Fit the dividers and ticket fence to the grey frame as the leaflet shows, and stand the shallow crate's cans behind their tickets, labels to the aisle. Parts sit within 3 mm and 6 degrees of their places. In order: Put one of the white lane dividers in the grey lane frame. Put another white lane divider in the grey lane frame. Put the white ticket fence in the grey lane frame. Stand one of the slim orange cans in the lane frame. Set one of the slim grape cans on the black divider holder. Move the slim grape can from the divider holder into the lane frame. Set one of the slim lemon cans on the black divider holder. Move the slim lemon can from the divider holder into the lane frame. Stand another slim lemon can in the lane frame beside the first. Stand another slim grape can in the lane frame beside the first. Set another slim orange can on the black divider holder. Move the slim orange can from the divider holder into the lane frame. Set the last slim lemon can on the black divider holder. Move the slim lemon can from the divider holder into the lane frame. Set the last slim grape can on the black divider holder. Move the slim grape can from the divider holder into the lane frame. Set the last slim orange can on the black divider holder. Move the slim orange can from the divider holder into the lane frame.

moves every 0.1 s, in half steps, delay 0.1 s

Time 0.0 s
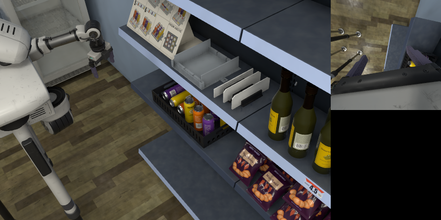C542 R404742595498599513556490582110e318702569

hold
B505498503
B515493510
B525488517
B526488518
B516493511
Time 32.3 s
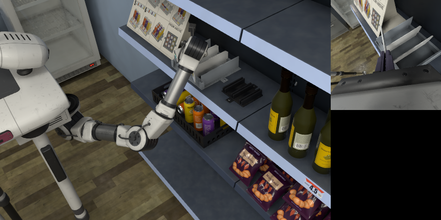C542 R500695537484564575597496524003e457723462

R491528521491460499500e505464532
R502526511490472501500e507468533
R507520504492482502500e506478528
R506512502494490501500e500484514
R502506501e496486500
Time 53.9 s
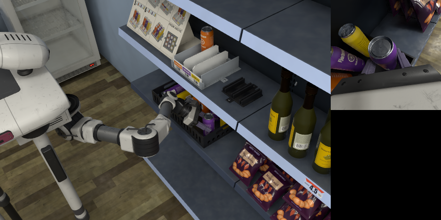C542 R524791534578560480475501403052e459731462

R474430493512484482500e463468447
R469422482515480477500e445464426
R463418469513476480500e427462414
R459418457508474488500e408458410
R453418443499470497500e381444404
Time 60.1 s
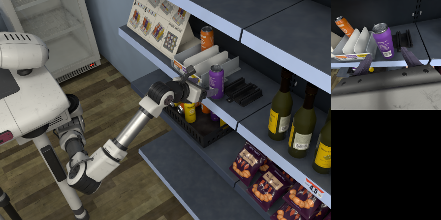C542 R517700497568542560566502425083e411721421

R493494526512530496500
R493496522509528497500e465438513
R494498520507524497500e482458512
R497500515507524497500e499480509
R500500514507524497500e515492507
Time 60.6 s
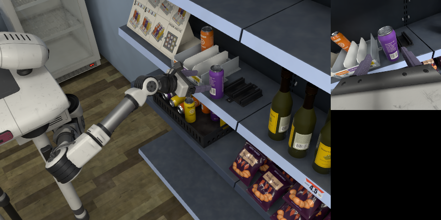C542 R515699503583535544545506411083e401706423

R501500513504526498500e523496508
R503500509504528498500e534500510
R507502507502534497500e550504515
R514502504499540497500e567502525
R525504502498544499500e580498538
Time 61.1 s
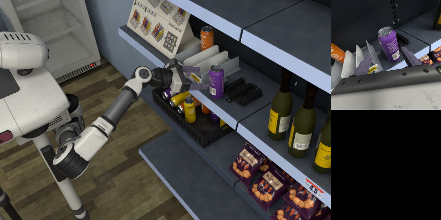C542 R515699506593531521519509402083e408705425

R534504498496544502500e590496549
R544504495492542505500e592496557
R549502491490540505500e591502561
R547502490491534506500e579510558
R537504491493526507500e558506550
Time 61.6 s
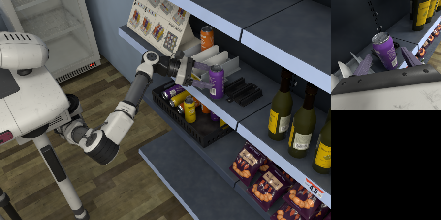C542 R525700505593532483481504402083e431705438

R523502494495516504500
R511500498497508501500
hold
hold
hold
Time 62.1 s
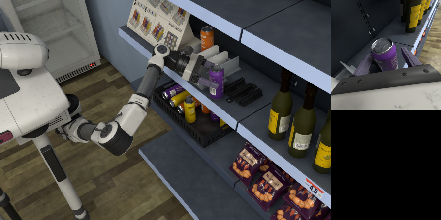C542 R530700504589534469468500405083e439705445

R499500497
R499500497500502500460
R499500497500502500460
R500500500500500500460
R500500500500500500460
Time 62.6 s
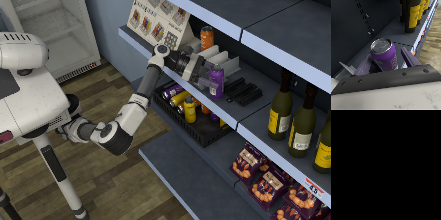C542 R530700504589534469467500406074e439705445

R500500500500500500460
R500500500500500500460
R500498500500500500490
R498488499500498500490
R496474500500496500490
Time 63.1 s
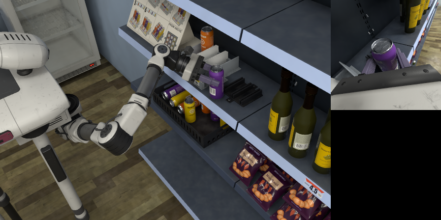C542 R530700504589534469467500406053e439705445

R487464501500488500500
R478460505500478500500
R470462506500464500500
R462464514500452500500
R459468516500446500500
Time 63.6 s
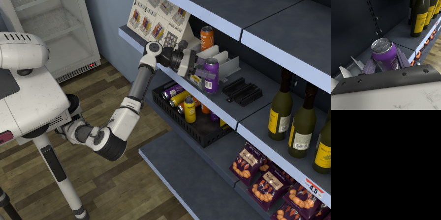C542 R526692505592535484483500401053e434706440

R457468522501442498500
R459470526503440499500
R460474529503440499500
R463476535504440498500
R467478543504440498500
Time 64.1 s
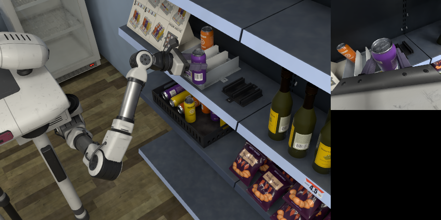C542 R515684511588535533534501406053e429720431

R472484554507440497500
R480488561507442497500
R485488567508442498500
R491488573509442497500
R498490577508442495500
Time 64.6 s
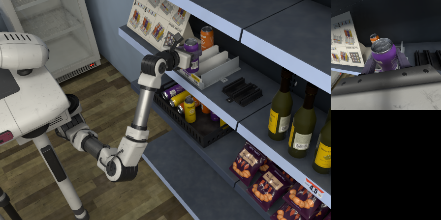C542 R508680527554530579581504442053e439732436

R507494581506442494500
R517498580500446496500
R528504575495450497500
R534510565491460496500
R538514551488470497500
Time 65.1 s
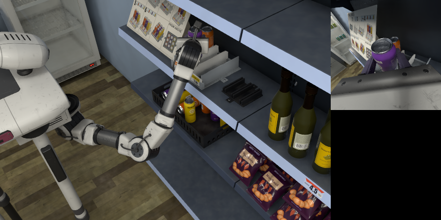C542 R512679547510528596599502489053e457734459

R537514536489482498500
R527510525492490497500
R516504513497496498500
R507500504
hold
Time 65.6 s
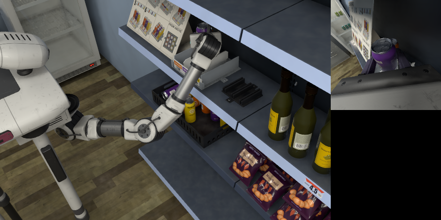C542 R519682555498534594600500502053e463727473

hold
hold
R513504509
R526508519
R534516525
R535522523501502498500
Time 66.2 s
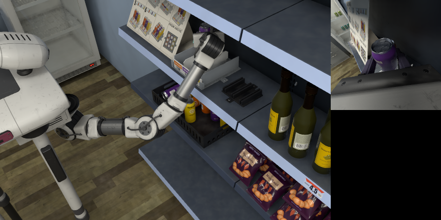C542 R523683557498534594600500502053e464726476

R532528521
R529534518
R525538516
R522538514
R517536511
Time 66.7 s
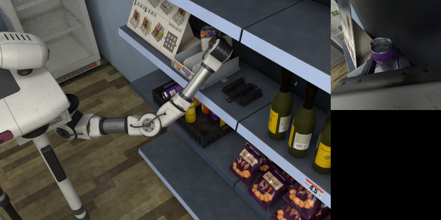C542 R531692562499534594600499501053e466728481

R510532507
R505524503
R500516500
R498506499
hold
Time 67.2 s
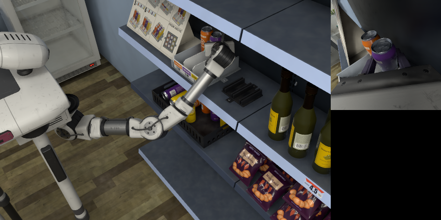C542 R533699564499534594600499501053e466733482

hold
R500502500500500500518
hold
hold
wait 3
R499498497
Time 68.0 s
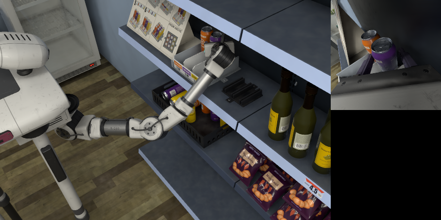C542 R533699564499534594600499501071e466733481

R500494481
R501486462
R499482450
R497480446500500500510
R484486444
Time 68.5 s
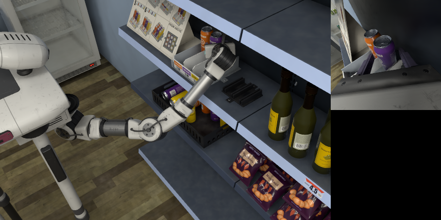C542 R533697557499533594600499501071e465732478

R464492441500498500500
R440502435498496499500
R420506432
R407514430498496499500
R399520432498496499500e461566432
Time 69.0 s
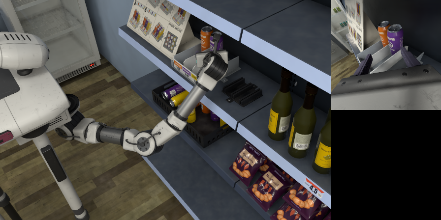C542 R521695541499534594600498502081e460738464

R399532435498496499500e456568436
R406540439498496499500e449566439
R421548446e452562450
R435558453497498501500e456566465
R451576458
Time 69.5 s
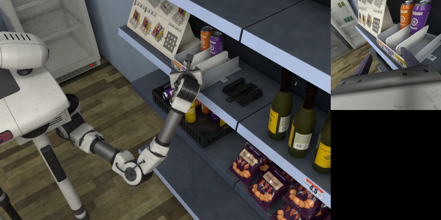C542 R496704524497536593600497504081e448755447

R462588463496500502500
R476600470
R490604479497502501500
R509610489
R523614498500504500500
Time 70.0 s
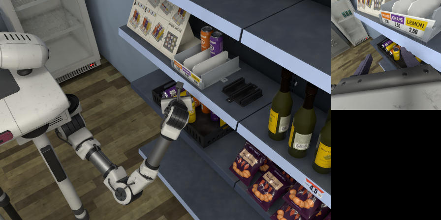C542 R488728515498538593600497503081e435776443

R536616507501504498500
R547612512501506498500
R560606518501506498500
R567602522501508498500
R570590528
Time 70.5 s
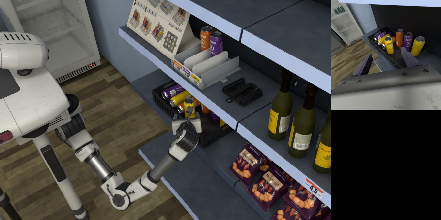C542 R497755516502536593600497499081e429794450

R575578532497506501500
R583560537494506501500
R592546543492506502500
R599534550489504502500
R600526555486504503500
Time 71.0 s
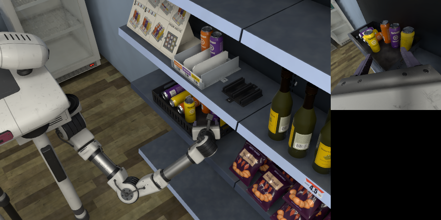C542 R517775525506538592600497495081e436794458

R590518556486504503500
R572514551489502502500
R549512542493502503500
R531510532
R516504520498502499500
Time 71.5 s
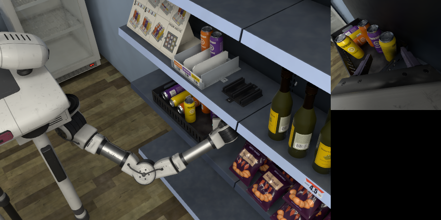C542 R539782539506547588600499494081e452780469

hold
hold
hold
hold
R500508514
R500516529
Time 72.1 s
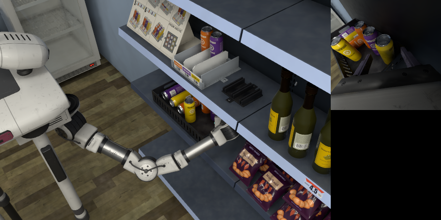C542 R542783542507548587600499493081e453779470

R501522539499500502500
R505520537
R504518534
R502516530500500500460
R501510517500500500460
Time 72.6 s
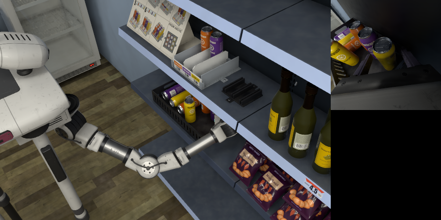C542 R543788551506548587600500493081e455780475

R500502504500500500460
R500500500
R500500500500500500460
R500500500500500500460
R500500500500500500490
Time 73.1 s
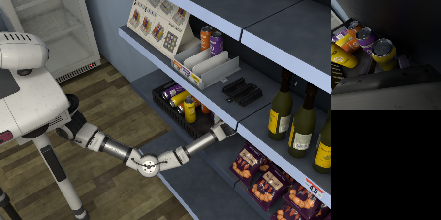C542 R543789553506548587600500493053e455781476

R500500500500500500490
R500498500500500500490
R497488498
R491476496503502499500
R478464490504506498500
R463462481507508497500
R446460470512514496500
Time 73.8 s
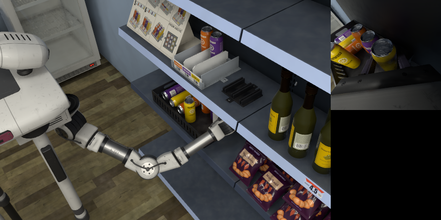C542 R540785552509547588600499491053e453782473

R432460461517522492500
R423458450519528489500
R419454441520534487500
R425446435518536488500
R434442433514538490500
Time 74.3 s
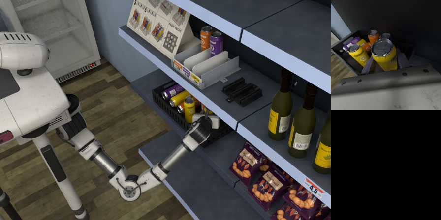C542 R525776542528536589596495472053e431801462

R442434431509538494500
R447426430505540496500
R454418427504544498500
R461414427502546501500
R472408432501546503500
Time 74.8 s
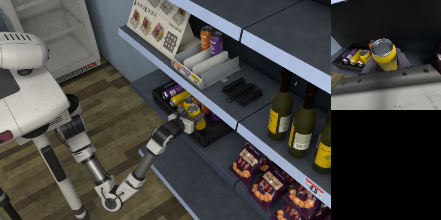C542 R507757522564525572576492435053e414811459

R484406440501546506500
R494404446500546507500
R501398451500546507500
R504394453500548507500
R509392456502548508500
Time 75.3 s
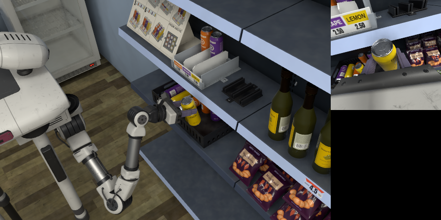C542 R503732506587530539542495410053e425792445

R513392461501548510500
R517396466499546509500e557338482
R522408474500542507500e529336481
R528424482500538507500e509342482
R536442492501536506500e502358497
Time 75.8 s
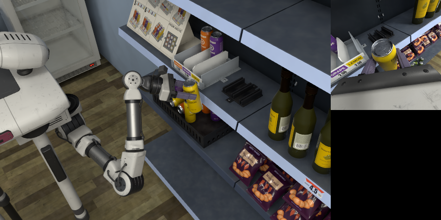C542 R507705497593537501502497400053e441752439

R547456502502532504500e499372509
R561468513504534505500e501372524
R570480521506536506500e505372544
R565492528506534506500e516394560
R554502528505532508500e529430569
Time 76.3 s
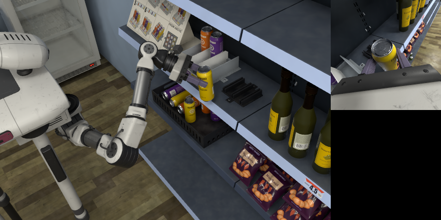C542 R519695497587542474472499404053e442716443

R537512524505524508500
R523518520503516507500
R511514512
R504506505501502503500
hold
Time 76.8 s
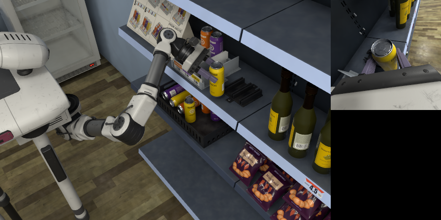C542 R529697503576548457451500413053e448706456

R500500500500500500500
hold
hold
R498508503
R497516505
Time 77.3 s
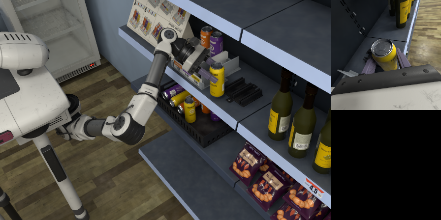C542 R530697503576549457451500413053e448706456

R497518505
R497512501
R498506499
hold
R500502500499500502500
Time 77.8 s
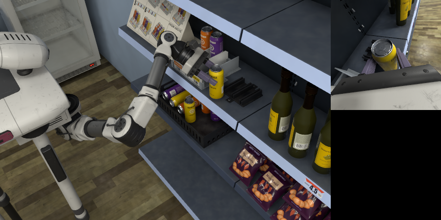C542 R529700504576549457451500413053e448708455

hold
R500500500500500500500
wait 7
R500500500500500500531
hold
hold
hold
hold
hold
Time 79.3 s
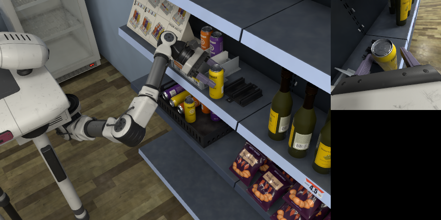C542 R529700504576549457451500413083e448708456

hold
R490498505500496500500
R475496513501488498500
R459494519502480497500
R450492522503472495500
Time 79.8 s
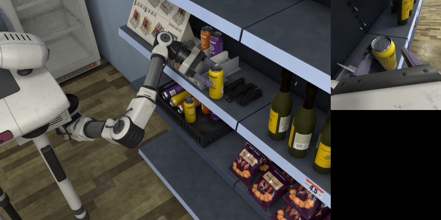C542 R526700506579548461456501410084e448708454

R451492516502466494500
R460492510502462494500
R476494501503458492500
R489496495503452492500
R499498487503450492500
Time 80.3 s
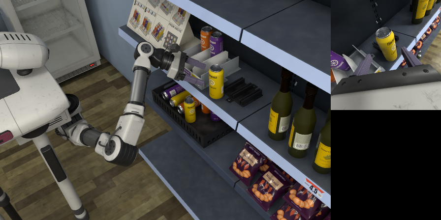C542 R516698509589544488484504401084e441717442

R505500484504448491500
R512500482504450491500
R516500479504450491500
R516500479503452492500
R516502479504454493500
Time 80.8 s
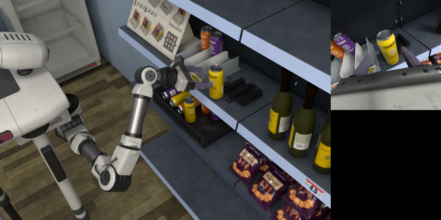C542 R518698504587536535535506407084e433739431

R515502481504454493500
R514502483504456491500
R514502485504456491500
R514502485504454493500
R516502486504452493500
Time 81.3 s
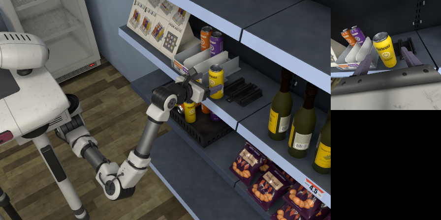C542 R521698500570529566567506426084e434753433

R514504493504450493500
R512504500505450492500
R511502509505450492500
R512500522505452492500
R512500534504456493500
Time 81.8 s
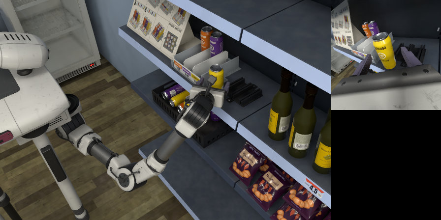C542 R525698499530521593595503468084e444753442

R509502537503466495500
R504502534502474497500
R502502523501484498500
R502500511
hold
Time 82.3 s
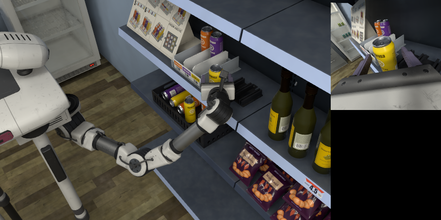C542 R526699507507517598600499493084e454747453

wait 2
R500500500
R499500502500500500460
R499500502500500500460
R502500501500500500460
hold
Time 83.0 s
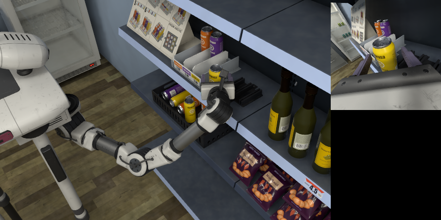C542 R526698507507518598600499493084e454747453

R500500500500500500460
R500500500500500500460
R500500500500500500490
R500500500500500500490
R500498500500500500490
R497486501
R496472502
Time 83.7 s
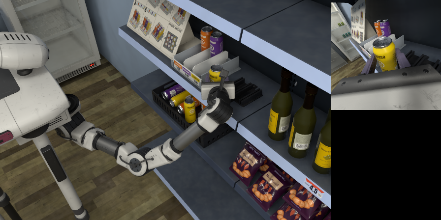C542 R527698507507518598600499493052e454747454

R491452511500504500500
R489440524500506500500
R492432542500510500500
R497432560501512498500
R499448575501514498500
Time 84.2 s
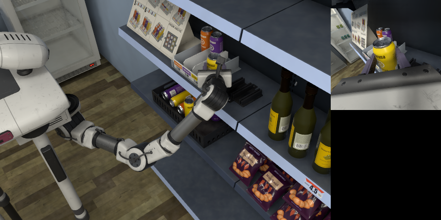C542 R525688511510518598600500490052e455740454

R500468581503512499500
R504488586502512501500e515508524
R508500584502510501500e516512527
R512508570500508500500
R516512546
